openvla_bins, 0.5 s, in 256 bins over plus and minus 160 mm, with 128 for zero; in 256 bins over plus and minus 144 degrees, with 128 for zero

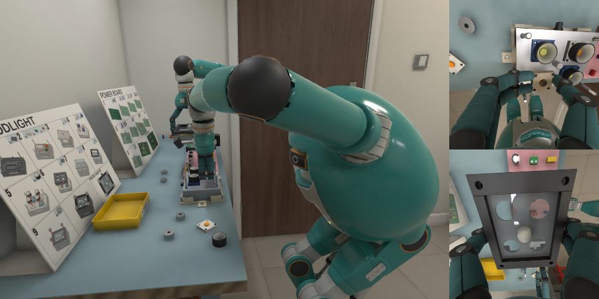R -130 -71 983, 6 96 28, 99 -8 6, 105, tips 0 -62 146, 12 60 147, -12 60 147. L -51 82 757, 3 91 42, -6 -41 91, 31, tips 0 55 146, 12 7 134, -12 7 134. Base. Camera 365, -3 -96 -28

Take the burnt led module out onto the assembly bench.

128 128 128 128 128 128 182 128 128 128 128 128 128 128 128 128 123 140 72 127 115 124 32 128 128 128 128 128 128 128 128 128 128 128 128
